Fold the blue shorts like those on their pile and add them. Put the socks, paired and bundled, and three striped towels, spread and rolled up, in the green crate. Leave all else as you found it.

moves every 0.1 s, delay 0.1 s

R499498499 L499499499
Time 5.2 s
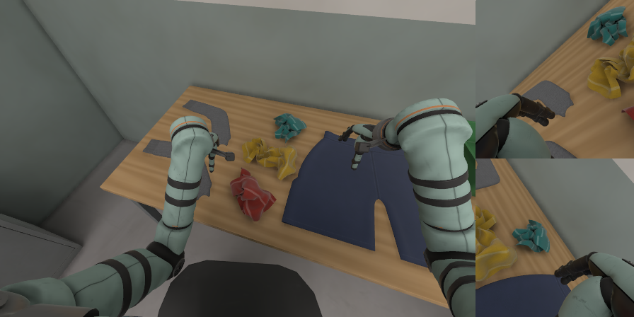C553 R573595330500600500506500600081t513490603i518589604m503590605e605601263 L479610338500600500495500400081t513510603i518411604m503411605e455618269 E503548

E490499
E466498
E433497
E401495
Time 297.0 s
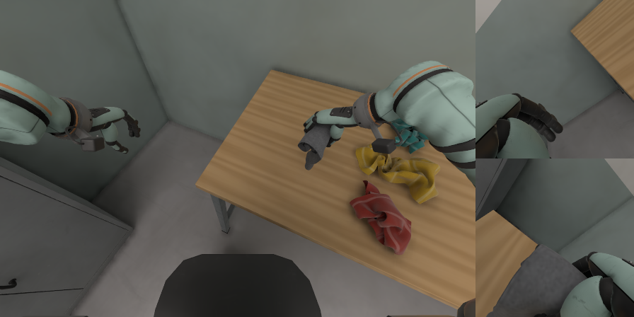C557 R547588322500600500423500564024t513521605i517557605m504558605e620573269 L436581317500600500483500401034t513484604i518437605m503438605e375516251 E500548

B499499500
B499497500
Ri501500500 B498496500
Rt500501499 B497495500
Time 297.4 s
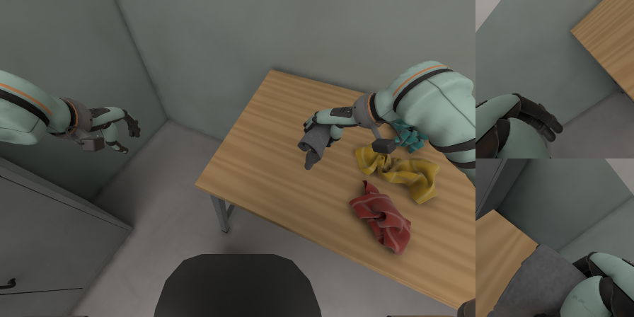C557 R548588322500600500423500564024t513521605i517557605m504558605e620573268 L436581317500600500483500401034t513484604i518437605m503438605e376516250 E500548

B497494500
Rt499501499i500500501 B497492500
B497491500
Rt500502500 B497491500
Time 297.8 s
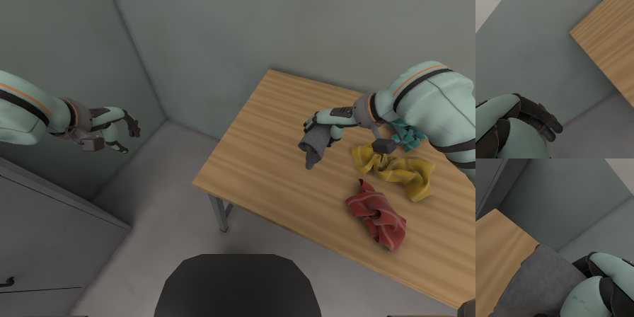C557 R548588322500600500423500564024t513521604i518558605m504558605e620573269 L436581317500600500483500401034t513484604i518437605m503438605e375516250 E500548

Rt501506499i499496499m500498499 B496491500
Rt501509498i499494498m500497499 B496491500
Rt501507499i500496499 B496491500
Rt500503500i500499499 B496491500
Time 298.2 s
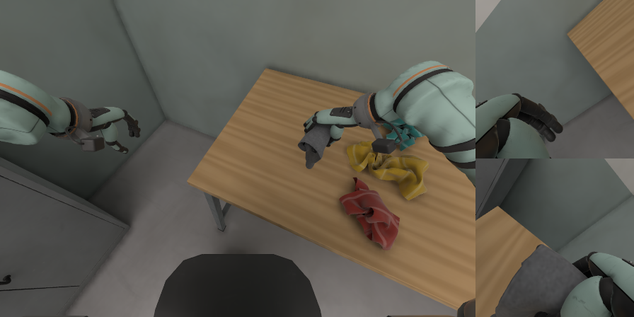C557 R547588322500600500423500564019t513525603i517556605m504556604e620573268 L436581317500600500483500401034t513484604i518437605m503438605e375516250 E500548

Rt500499500 B496492500
Rt500499500 B497493500
Ri500500501m500500501 B498494500
Rt500499501 B498495500
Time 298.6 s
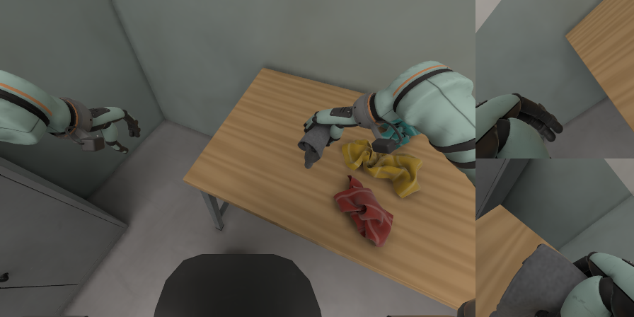C557 R547588322500600500423500564018t513525604i517556604m504555604e620573269 L436581317500600500483500401034t513484604i518437605m503438605e375516251 E500548

B498496500
B499497500
Rt500501500m500499500
B499498500
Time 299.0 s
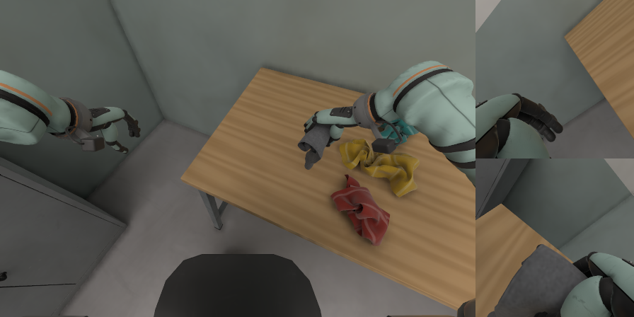C557 R547588322500600500423500564021t513523604i517557606m504556605e620573269 L436581317500600500483500401034t513484604i518437605m503438605e375516250 E500548

B497494501
B495489501
B493484500
B491479500
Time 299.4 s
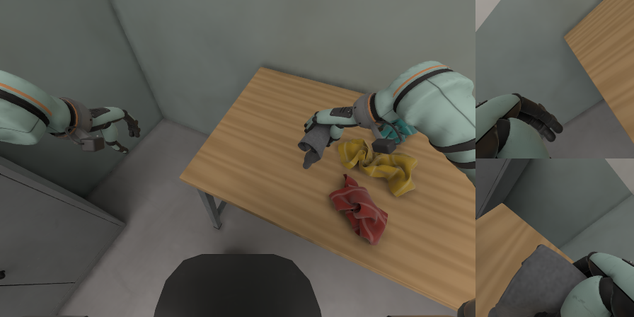C557 R548588322500600500423500564020t513523605i517556606m504555605e621573268 L437582317500600500483500401034t513484604i518437605m503438605e376516250 E500548

B489474500
B488470500
B486465500
B484461500
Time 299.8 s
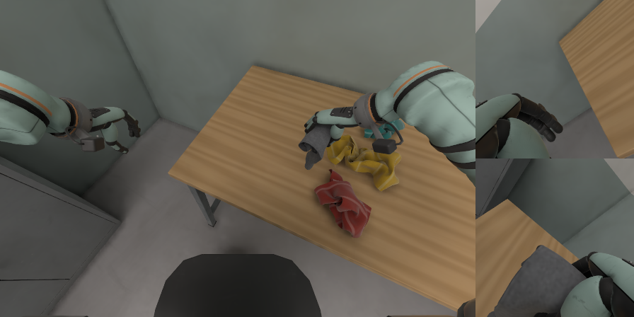C557 R548588322500600500423500564020t513523605i517556606m504555605e621573268 L437581317500600500483500401034t513484604i518437605m503438605e376516250 E500548

B482458501
B480454501
B478450500
B477447500
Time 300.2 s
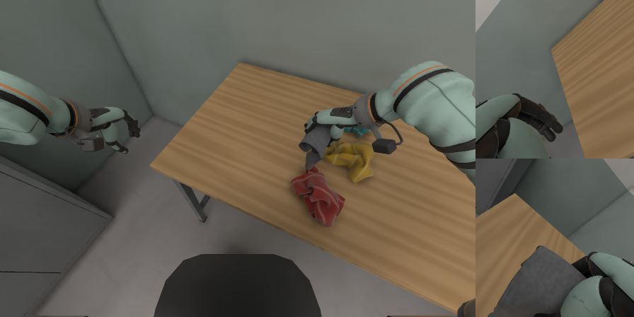C557 R548588322500600500423500564020t513523605i517556606m504555605e621573268 L437581317500600500483500401034t513484604i518437605m503438605e376516250 E500548

B477444501
B476441501
B474439500
B473438500
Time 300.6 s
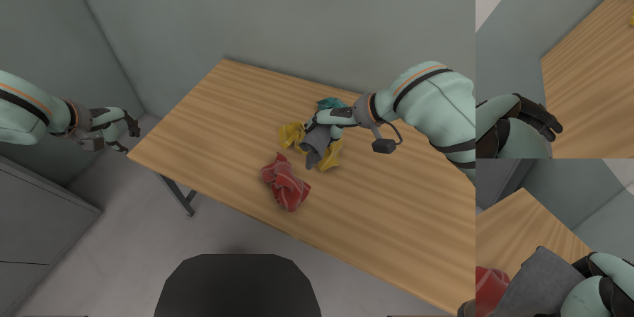C557 R548588322500600500423500564020t513523605i517556606m504555605e620573268 L436581317500600500483500401034t513484604i518437605m503438605e376516250 E500548

B473436501
B472434501
B472434500
B471433500
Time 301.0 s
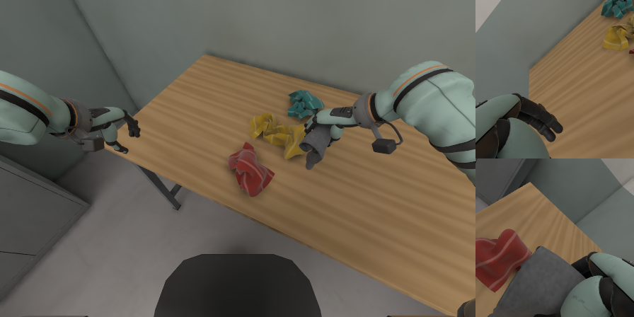C557 R548588322500600500423500564020t513523605i517556606m504555605e620573269 L436581317500600500483500401034t513484604i518437605m503438605e375516250 E500548

B471432501
B472433501
B472433500
B472434500
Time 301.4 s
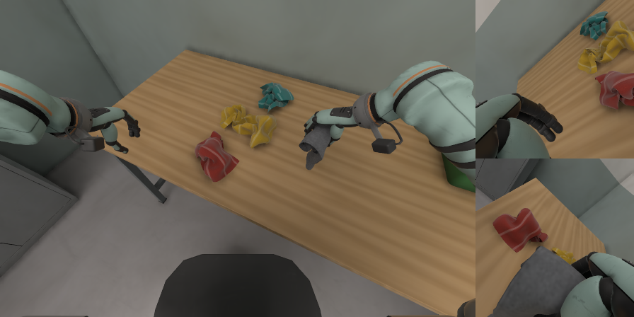C557 R547588322500600500423500564020t513523605i517556606m504555605e620573269 L436581317500600500483500401034t513484604i518437605m503438605e375516250 E500548

B473436501
B474437501
B474439501
B475442500
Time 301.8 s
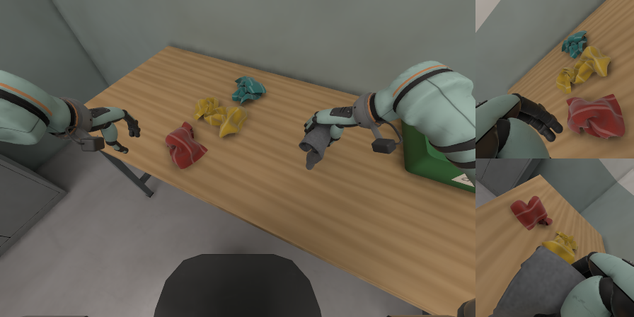C557 R547588322500600500423500564020t513523605i517556606m504555605e620573269 L436581317500600500483500401034t513484604i518437605m503438605e375516251 E500548

B476444500
B477446501
B479450501
B481454500
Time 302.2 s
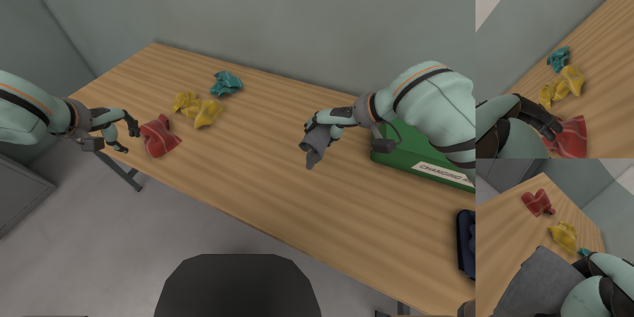C557 R547588322500600500423500564020t513523605i517556606m504555605e620573269 L436581317500600500483500401034t513484604i518437605m503438605e375516251 E500548

B482457500
B483461500
B485465500
B487470501
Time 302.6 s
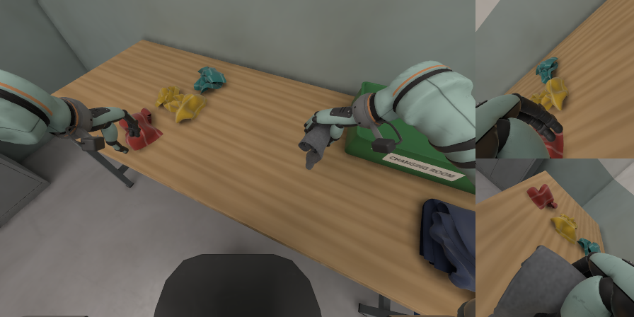C557 R547588322500600500423500564020t513523605i517556606m504555605e619573269 L436581317500600500483500401034t513484604i518437605m503438605e375516250 E500548

B489474501
B491479500
B493484500
B495488500
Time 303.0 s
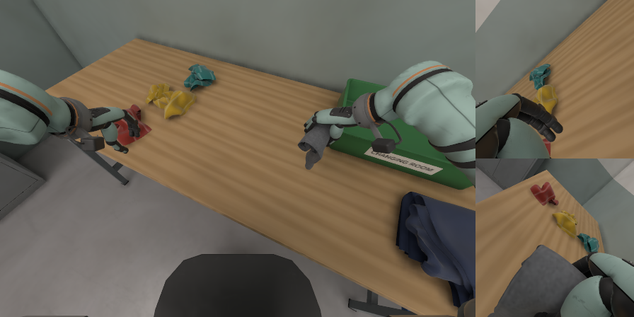C557 R547588322500600500423500564020t513523605i517556606m504555605e619573269 L436581317500600500483500401034t513484604i518437605m503438605e375516251 E500548

B497493500
hold
hold
hold
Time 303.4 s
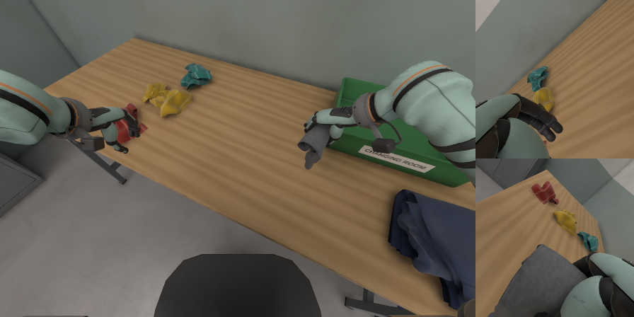C557 R547588322500600500423500564020t513523605i517556606m504555605e619573269 L436581317500600500483500401034t513484604i518437605m503438605e374516251 E500548

hold
hold
R507498502
R514497507500499500500
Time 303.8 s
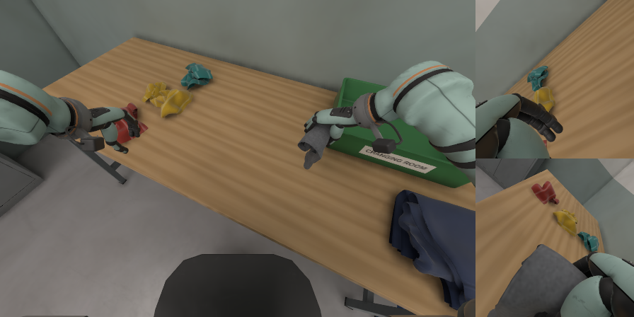C557 R548588322500600500423500564020t513523605i517556606m504555605e620573268 L436581317500600500483500401034t513484604i518437605m503438605e375516250 E500548

R520496512500498500500
R523495515500498500500
R525496516500498500500
R526496517500498499500e500501500
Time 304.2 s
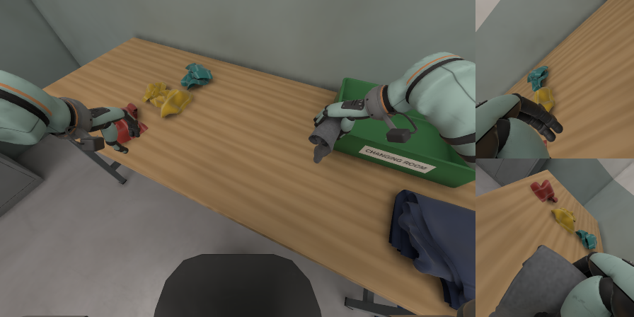C557 R556587327499600500422500562020t513523605i517556606m504555605e622572267 L436581317500600500483500401034t513484604i518437605m503438605e375516250 E500548

R525497517501498499500
R525497518501498499500
R524497518500497500500
R524497519500497500500
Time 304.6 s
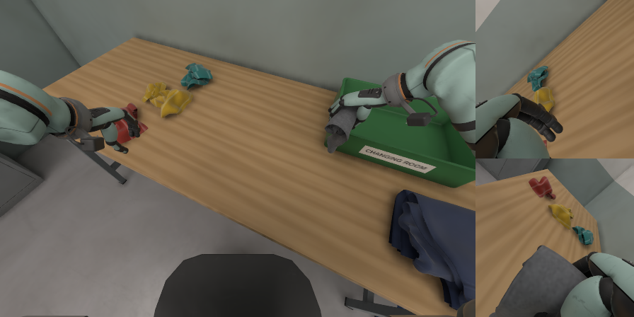C557 R567586335500600500420500560020t513523605i517556606m504555605e621572267 L436581317500600500483500401034t513484604i518437605m503438605e375516250 E500548

R523498519500498499500
R523499520501498499500
R522499520501498499500
R522499520500498499500
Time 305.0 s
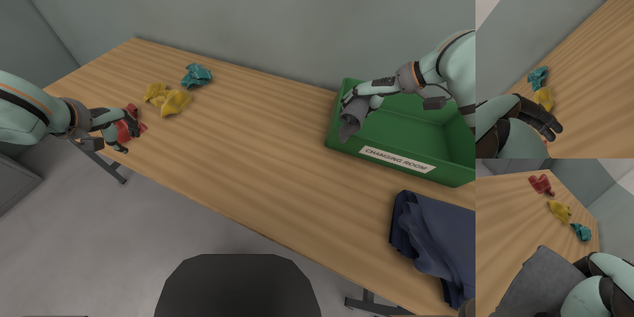C557 R576586343500600499417500556020t513523605i517556606m504555605e620571271 L436581317500600500483500401034t513484604i518437605m503438605e375516250 E500548

R521500521500497499500
R521501522501497499500
R520503521501497499500
R520505521501498500500
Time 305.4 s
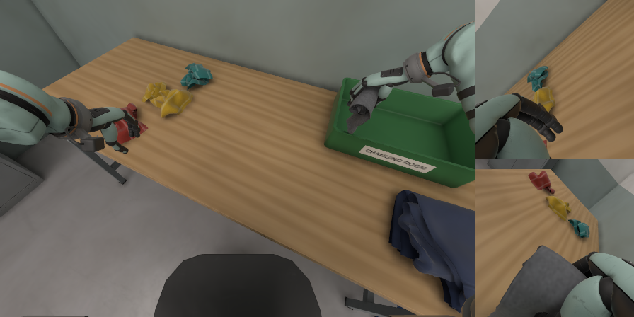C557 R587587354500600499415500552020t513523605i517556606m504555605e616569277 L436581317500600500483500401034t513484604i518437605m503438605e375516250 E500548

R519507522501498499500
R517510521501497499500
R513516516501497499500
R508522511501498499500
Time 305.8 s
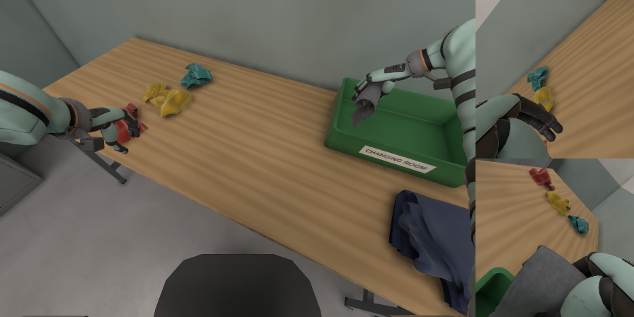C557 R596591364499600500412499548020t513523605i517556606m504555605e609566286 L436581317500600500483500401034t513484604i518437605m503438605e375516250 E500548

R504526507
R502529503
R501529500500500499500
R500528499
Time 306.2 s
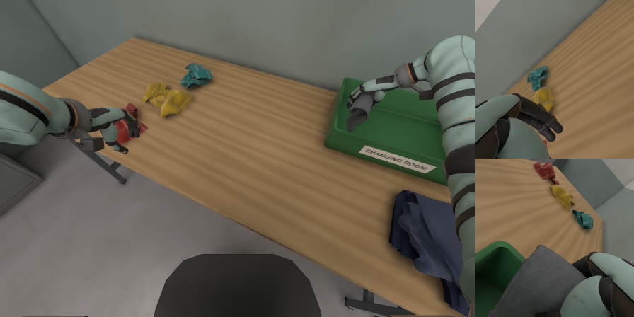C557 R598603368499600500411499546020t513523605i517556606m504555605e604568290 L436581317500600500483500401034t513484604i518437605m503438605e375516250 E500548

R499522499
R499514499
R499506499
hold
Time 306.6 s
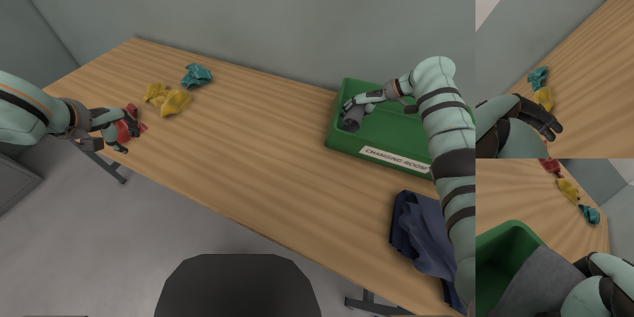C557 R598613368500600500411500546020t513523605i517556606m504555605e602572290 L436581317500600500483500401034t513484604i518437605m503438605e375516250 E500548

R500498498
hold
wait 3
R499497498
hold
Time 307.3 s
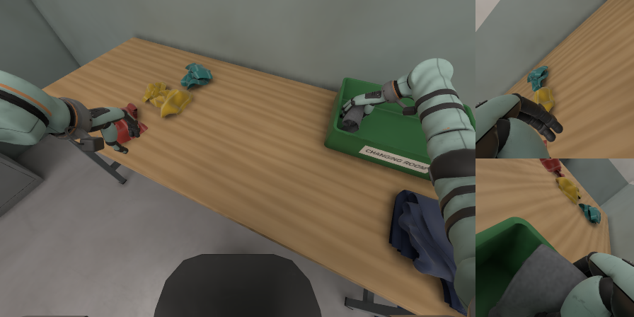C557 R598614368500600500411500546020t513523605i517556606m504555605e602572290 L436581317500600500483500401034t513484604i518437605m503438605e375516250 E500548

R499498499
hold
hold
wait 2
R501500497
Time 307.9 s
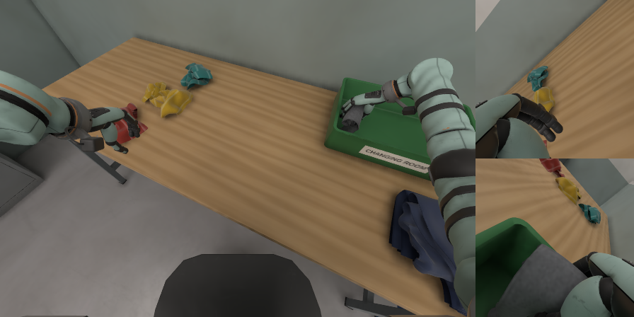C557 R598613368500600500411500546020t513523605i517556606m504555605e602572290 L436581317500600500483500401034t513484604i518437605m503438605e375516250 E500548

R502502497
R504504497
R505506496
R505507496
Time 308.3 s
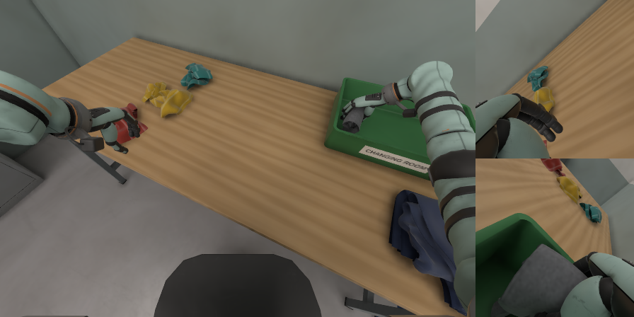C557 R600616367500600500411500546020t513523605i517556606m504555605e602572290 L436581317500600500483500401034t513484604i518437605m503438605e375516250 E500548

R505506496
R505506496
R506506495
R506506495
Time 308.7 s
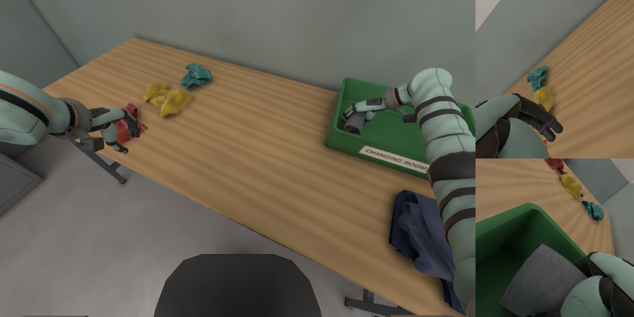C557 R602619366500600500411500546020t513523605i517556606m504555605e602573289 L436581317500600500483500401034t513484604i518437605m503438605e375516250 E500548

R506507495500501499500
R505507496
R504506496501501500500
R503506497
